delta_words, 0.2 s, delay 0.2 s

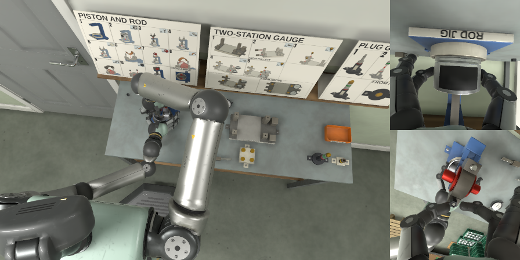R -164 1088 397, -1 100 0, 92 1 39, 15, tips 0 -17 129, 23 103 129, 0 15 130, -23 103 129. L -159 1251 428, 11 50 86, -99 -1 14, 77, tips 0 52 145, 23 -78 145, 0 -43 144, -23 -77 145. Base. Camera 1307, 0 96 27, 100 0 0

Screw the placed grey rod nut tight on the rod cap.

R left 1 tipaway 0 close 9t500505500i500500500m500495500r500500500 L right 0 tipaway 0 close 15t500485500i500499500m500521496r500500500 B500500500
